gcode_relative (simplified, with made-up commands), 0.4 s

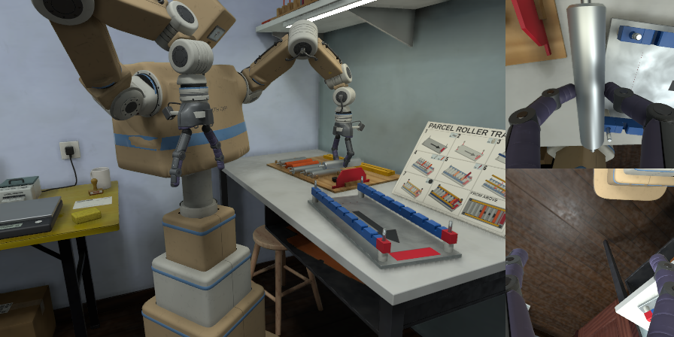R 270 -278 245, 0 1 -100, 0 100 1, 126, tips 0 -74 146, 0 74 147. L 365 382 135, -1 0 -100, 81 -59 -1, 25, tips 0 21 145, 0 -20 146. Base. Camera 758 -819 428, -53 81 -24, 84 54 -3

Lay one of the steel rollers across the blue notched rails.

T1 G91 G1 X0.1 Y-0.2 Z-0.1
T2 G91 G1 X-0.1 Y-0.3 Z0.4 A0.0 B0.0 C0.0 S10.3
M100 (base) -16.9 -17.0 -8.1
